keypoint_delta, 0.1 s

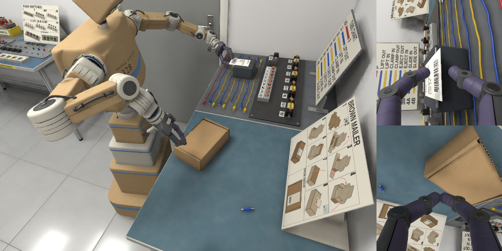R -68 637 592, 49 87 6, -12 0 99, 0, tips 0 -6 145, 0 8 146. L 198 715 1306, 45 27 -85, -33 94 13, 25, tips 0 21 146, 0 -21 146. Base. Camera 1643, -5 69 73, 100 8 0

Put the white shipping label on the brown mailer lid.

R500500500500500500500500500t500502499i500496498 L503501499498504500501495499t500501500i500500500 B500500500
